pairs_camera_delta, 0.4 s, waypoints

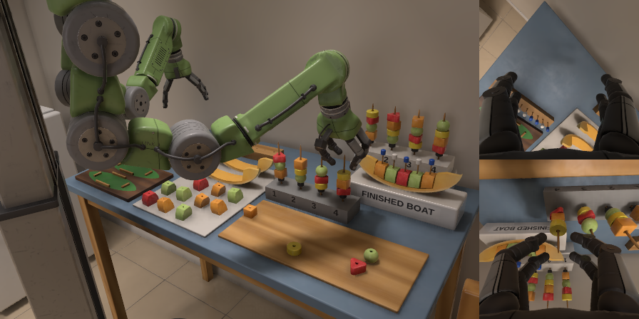R 252 -5 968, 31 68 66, -78 -21 59, 36, tips 19 -26 146, 18 26 146, -18 25 146, -18 -25 146. L -194 -219 1454, 16 80 58, 98 -19 -1, 126, tips 18 74 147, 18 -74 147, -18 -74 147, -18 74 147. Base. Camera 583, -8 -90 -43

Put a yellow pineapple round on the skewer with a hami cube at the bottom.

R: position x=-30 y=+5 z=-31 rotation rx=+0.7 ry=+8.6 rz=+4.0 grip=+5 thumb thumb_x=+0 thumb_y=-2 thumb_z=+0 index index_x=+0 index_y=+3 index_z=+0 middle middle_x=+0 middle_y=+3 middle_z=+0 ring ring_x=+0 ring_y=-3 ring_z=+0 | L: position x=+0 y=+0 z=+0 | base forward=+0 left=+0 turn_left=+0.0
